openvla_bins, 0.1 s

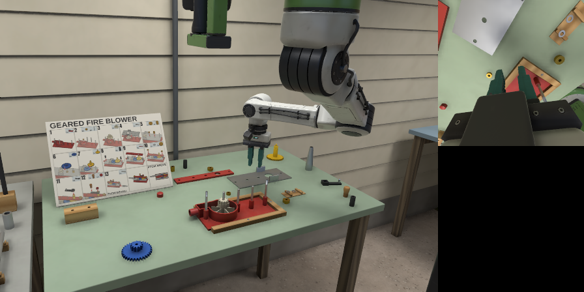R 137 63 1291, -3 94 34, 95 14 -29, 26. Base. Camera 609, 4 -94 -33

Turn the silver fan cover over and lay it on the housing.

128 128 128 128 128 128 72 128 110 128
